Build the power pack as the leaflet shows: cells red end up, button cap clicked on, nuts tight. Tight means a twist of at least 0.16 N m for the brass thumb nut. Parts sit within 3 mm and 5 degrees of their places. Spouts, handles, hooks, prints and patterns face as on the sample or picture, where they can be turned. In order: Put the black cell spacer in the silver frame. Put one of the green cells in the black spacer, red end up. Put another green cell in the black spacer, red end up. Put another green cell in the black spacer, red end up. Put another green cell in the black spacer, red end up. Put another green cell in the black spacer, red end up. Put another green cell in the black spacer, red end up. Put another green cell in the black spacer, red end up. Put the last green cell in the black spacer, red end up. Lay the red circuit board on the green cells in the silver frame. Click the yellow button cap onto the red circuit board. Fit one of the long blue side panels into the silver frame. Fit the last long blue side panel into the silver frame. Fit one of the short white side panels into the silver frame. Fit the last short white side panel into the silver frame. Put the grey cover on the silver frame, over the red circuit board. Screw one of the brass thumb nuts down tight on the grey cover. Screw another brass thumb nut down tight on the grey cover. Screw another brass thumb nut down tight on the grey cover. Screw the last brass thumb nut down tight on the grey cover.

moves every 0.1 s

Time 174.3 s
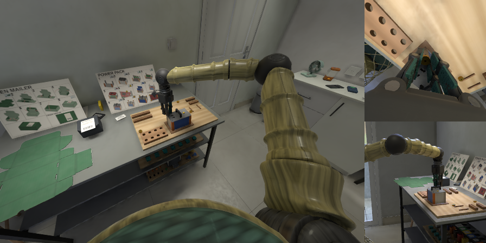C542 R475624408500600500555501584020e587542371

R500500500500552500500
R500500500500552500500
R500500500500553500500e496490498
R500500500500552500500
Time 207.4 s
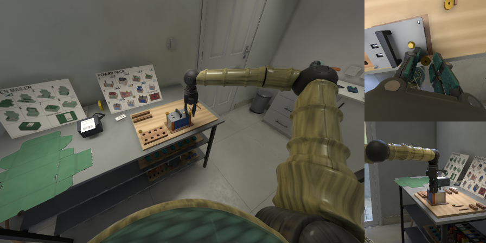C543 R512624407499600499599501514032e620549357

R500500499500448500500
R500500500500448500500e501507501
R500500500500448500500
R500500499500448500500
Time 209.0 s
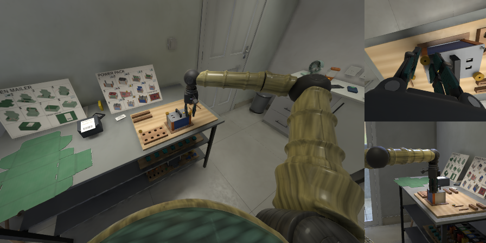C542 R512624407499600499401499490032e622556358

R499500499500448500500
R499500500500448500500
R500499500500451500500
R500499500500470500500
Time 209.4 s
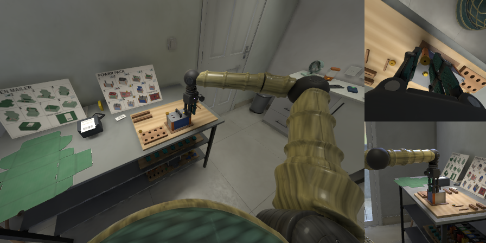C542 R512624407499600499435499424032e622558358

R500499500500489500500
hold
R499500499500500500468
hold
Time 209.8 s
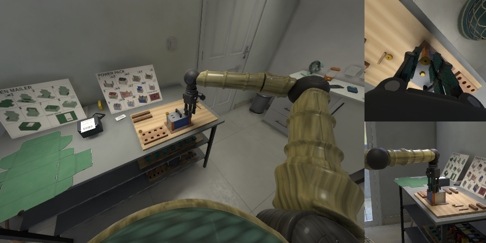C542 R512624407499600499443499418030e622558358

hold
hold
R499499500500504500500
R499500500500522500500e501503500
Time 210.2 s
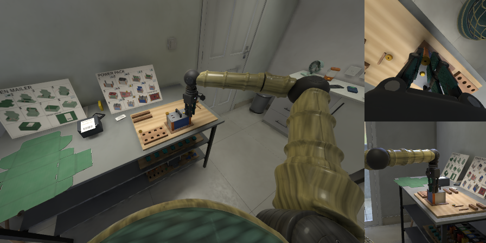C542 R512624407499600499441499419020e622558358

R499500500500540500500
R499500500500549500500
R499500500500551500500
R499500500500552500500e499497500
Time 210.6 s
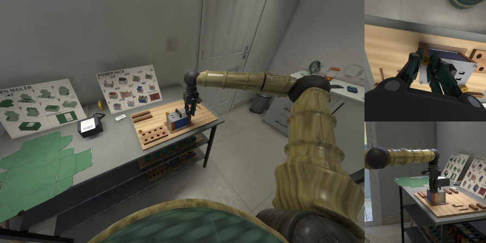C542 R512624407499600499404499473020e622557358

R499500500500552499500
R499500500500551499500
R499500500500551500500e499497500
R499500500500552500500
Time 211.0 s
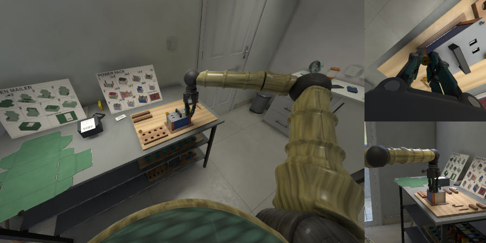C542 R512624407499600499412500547020e622555358

R499500500500552500500
R499500500500552500500e499497500
R499500500500552499500
R499500500500552500500
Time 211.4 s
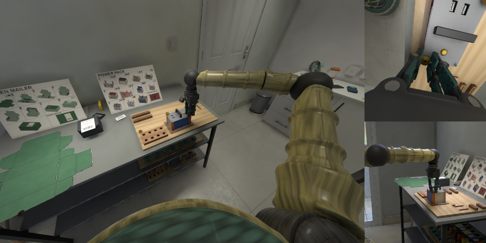C542 R512624407500600499468501595020e621554358

R499500500500553500500e500497499
R499500500500554500500
R499500500500554500500
R499500500500554500500
